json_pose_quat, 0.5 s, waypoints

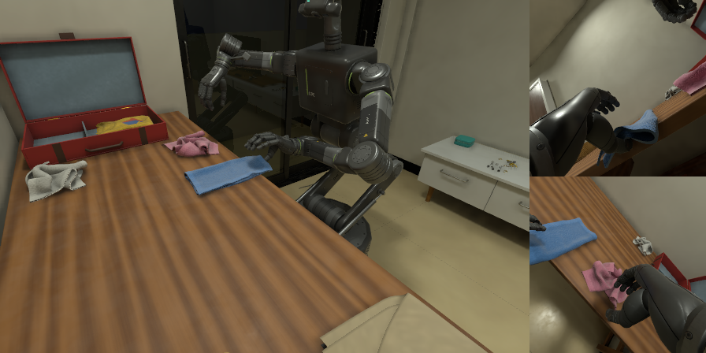R 480 -165 152, 0 0 -100, 96 29 0, 44, tips 15 17 125, 21 76 125, 4 77 125, -13 77 121, -28 79 109. L 472 96 42, 91 0 -41, -41 5 -91, 68, tips 15 -5 125, 21 -90 126, 4 -87 126, -13 -88 122, -28 -87 109. Base. Camera 923 849 471, -47 -72 -51, -84 55 0
{"right": {"position": [0.480, -0.165, 0.152], "rotation": [0.000, -0.594, -0.804, -0.001], "gripper": 0.044, "thumb": [0.015, 0.017, 0.125], "index": [0.021, 0.076, 0.125], "middle": [0.004, 0.077, 0.125], "ring": [-0.013, 0.077, 0.121], "little": [-0.028, 0.079, 0.109]}, "left": {"position": [0.472, 0.096, 0.042], "rotation": [0.395, -0.577, 0.608, -0.375], "gripper": 0.068, "thumb": [0.015, -0.005, 0.125], "index": [0.021, -0.090, 0.126], "middle": [0.004, -0.087, 0.126], "ring": [-0.013, -0.088, 0.122], "little": [-0.028, -0.087, 0.109]}, "base": [0.000, 0.000, 0.000]}

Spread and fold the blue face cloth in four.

{"right": {"position": [0.480, -0.165, 0.151], "rotation": [0.001, -0.594, -0.804, 0.000], "gripper": 0.045, "little": [-0.028, 0.080, 0.109]}, "left": {"position": [0.469, 0.096, 0.036], "gripper": 0.055, "thumb": [0.015, -0.012, 0.125], "index": [0.021, -0.085, 0.126], "middle": [0.004, -0.078, 0.126], "ring": [-0.013, -0.078, 0.122], "little": [-0.028, -0.077, 0.109]}}
